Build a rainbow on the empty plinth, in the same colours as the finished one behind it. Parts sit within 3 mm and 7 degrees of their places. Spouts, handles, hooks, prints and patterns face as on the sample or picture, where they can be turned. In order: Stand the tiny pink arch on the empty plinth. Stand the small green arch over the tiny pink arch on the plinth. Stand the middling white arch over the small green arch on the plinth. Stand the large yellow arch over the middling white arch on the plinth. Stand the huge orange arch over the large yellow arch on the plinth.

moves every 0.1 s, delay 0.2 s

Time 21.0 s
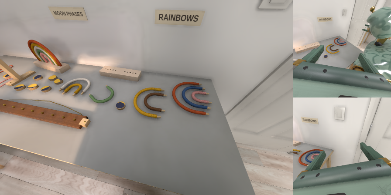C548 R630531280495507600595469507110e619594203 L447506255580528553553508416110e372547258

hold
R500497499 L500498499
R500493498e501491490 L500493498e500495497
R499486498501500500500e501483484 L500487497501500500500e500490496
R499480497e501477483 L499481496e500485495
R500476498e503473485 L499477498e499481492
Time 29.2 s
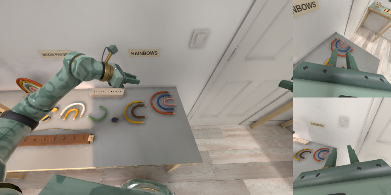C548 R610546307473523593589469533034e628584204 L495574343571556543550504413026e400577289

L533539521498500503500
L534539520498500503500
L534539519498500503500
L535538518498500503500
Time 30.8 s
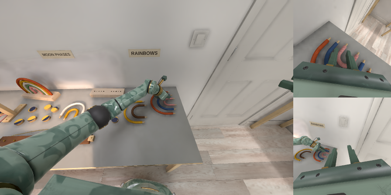C548 R610546307473523593589469533034e628584204 L543627369562570536550500413026e457586299

L500504500
L499508502
L498512503500501499500
L498514503
L499514501
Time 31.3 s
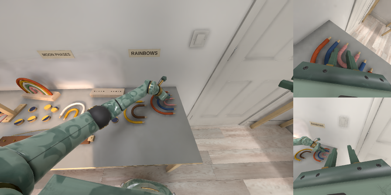C548 R610546307473523593589469533034e628584204 L543629370562570536550500413026e458586298

L499512500
L499509500
L500506500
hold
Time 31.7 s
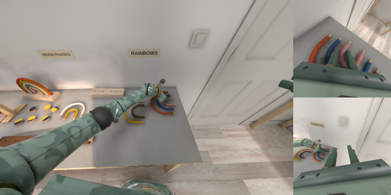C548 R610546307473523593589469533034e628584204 L542635370563569535549500413026e460587297

hold
hold
L499500500500500500474
hold
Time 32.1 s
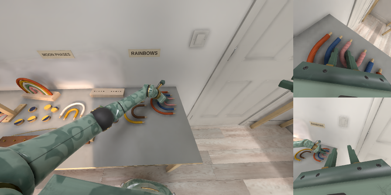C548 R610546307473523593589469533034e628584204 L542637370563569535549500413026e461587297

hold
hold
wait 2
R494506501498499499500 L500495500
R488514503496498499500 L499489500
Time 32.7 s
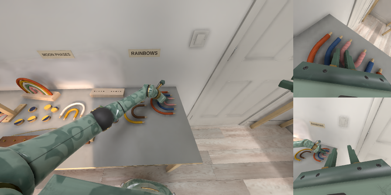C548 R610546307473523593589469533034e628584204 L542637371563569535549500413015e461587297

R478525505493496498500 L497481500502501501500
R469535506490495497500 L492478499504503502500e485500503
R464540507488494496500 L483480499507506504500e477502503
R462542508487493495500 L475484499510508506500
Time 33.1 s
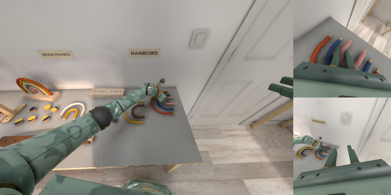C548 R605552308471529591587470538034e629584204 L542633371563569536549501413015e458586298

R461543508487493495500 L471487499512509507500
R461543507487493496500 L469487499512510508500
R462543507487493496500 L468489499513510509500
R463543507486493496500e502499537 L468490500513510509500
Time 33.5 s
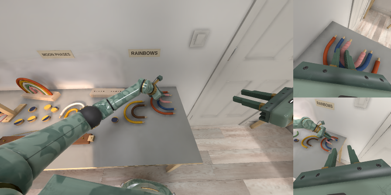C548 R589570312465547581581472551034e633578208 L532625370561569539539517409015e446587299

R463543507486492496500 L468491500513510509500
R461542507487492496500 L468490500512510509500
R461541507488492496500 L468491500512510510500
R462541507487492496500 L468492500512510510500
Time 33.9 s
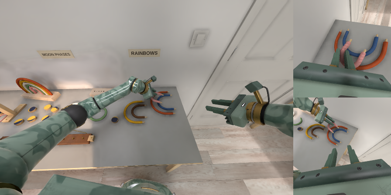C548 R573588315461564566574479564034e634577222 L519621370557569544522539410015e432585299

R463542507487492496500 L468492501512510510500
R463541507488493496500 L468492501512510510500
R464540506488493497500 L469493500512510510500
R467536505489493497500 L469493501512510510500
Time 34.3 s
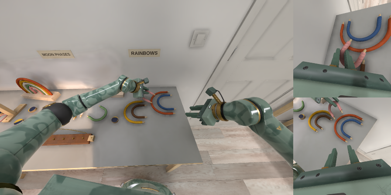C548 R557607319458577549565488575034e625586239 L505617370553569549502556417015e419580298

R475527504491495498500 L468494501511510511500
R484517502494497499500 L468494502511510511500
R493508500 L468495502511510511500
R498502500 L469496501511509512500
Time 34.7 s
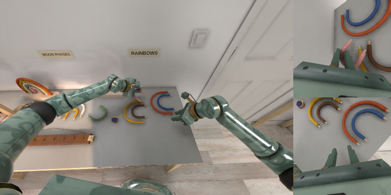C548 R544622321457585532558499582034e614591252 L492615371550568553481568430015e408575295

L469496502511509512500
L468496502511510512500
L468497502511510512500
L468498502510509512500
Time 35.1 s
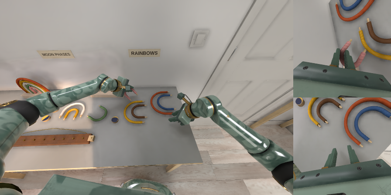C548 R542624322457586529557500582034e612591253 L478613371546568558460574446015e399570292

L468498503510509512500
L468498503510509513500
L469498503510509513500
L469499504509509513500
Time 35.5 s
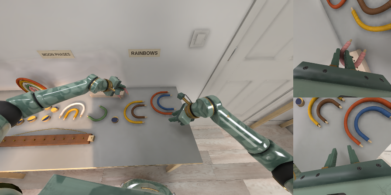C548 R542624322457586529557500582034e612591253 L464612373542566562440571464015e391565287

L468500504509509513500
L468500504509509514500
L470500503509508513500
L472501503508508512500
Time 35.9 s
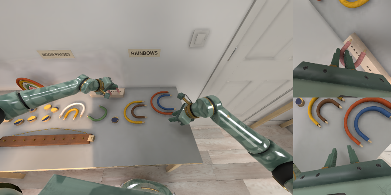C548 R542624322457586529557500582034e612591253 L451612374538565565423562483015e386561283

L478501502506506510500
L486500502504504506500
L494500501502502503500
hold
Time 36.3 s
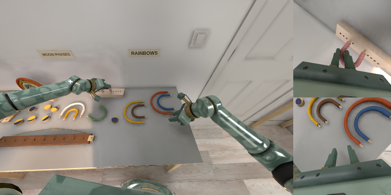C548 R542624322457586529557500582034e613591253 L440612376534564569412548499015e383558279

hold
hold
L500499499
hold
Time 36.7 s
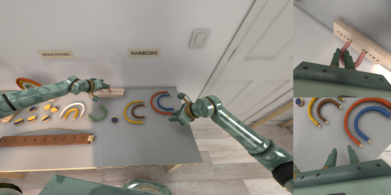C548 R542624322457586529557500582034e613591253 L438612376534564569411546501015e382558279

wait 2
L500500503
L499501507501499500500
L499501511
L498501513
L499502513501500501500
